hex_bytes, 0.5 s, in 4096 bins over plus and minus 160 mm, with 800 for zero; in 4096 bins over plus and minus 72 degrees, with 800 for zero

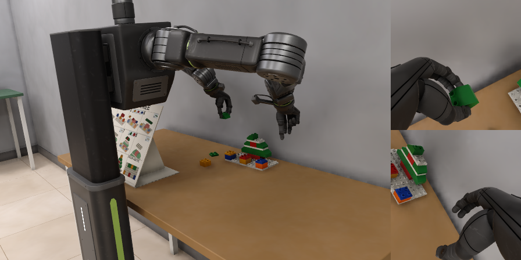R 267 343 1181, 1 100 0, 45 0 89, 56, tips 13 5 104, 20 73 105, 5 73 105, -9 34 55, -19 34 49. L 92 333 1498, 0 100 0, -65 0 -76, 26, tips 13 -19 104, 21 -57 106, 6 -58 105, -9 -36 47, -19 -36 42. Base. Camera 506, -2 25 97, 100 8 0

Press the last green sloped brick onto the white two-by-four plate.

7FC7FC8018008008004FE800800800800800800800800800800800800800800800E1580B90A7FF8068C8DBC800800800800800800800800800800800800800800800800800800
